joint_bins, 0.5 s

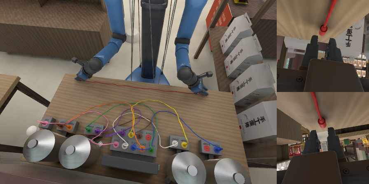R joints 11 -7 113 -47 -94 -109, 382 -439 838, -1 -74 -67, 100 -2 0, 20. L joints -1 -8 114 -49 -102 -102, 382 374 839, 0 74 -67, -100 0 0, 20. Torso joints 632. Base. Camera 818 39 1541, -47 -8 -88, -14 99 -2

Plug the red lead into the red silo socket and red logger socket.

127 128 116 127 135 138 55 128 128 117 130 136 137 55 128 128 128 128
